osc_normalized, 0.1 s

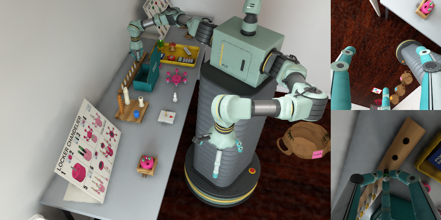R 73 -772 54, 0 0 -100, -48 87 0, 18, tips 0 -17 146, 15 8 147, -15 8 146. L 556 258 402, 0 0 -100, 0 -100 0, 142, tips 0 82 147, 71 -41 147, -71 -41 147. Base. Camera 1080 540 1236, -48 -50 -72, -70 71 -2

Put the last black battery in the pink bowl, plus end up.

[0.000, 0.000, 0.000, 0.000, 0.000, 0.000, 0.86, 0.000, 0.008, 0.000, -0.010, -0.007, 0.000, 0.012, -0.006, 0.000, 0.000, 0.000, 0.000, 0.000, 0.000, 0.000, -1.00, 0.000, 0.000, 0.000, 0.000, 0.000, 0.000, 0.000, 0.000, 0.000, 0.000, 0.000, 0.000]
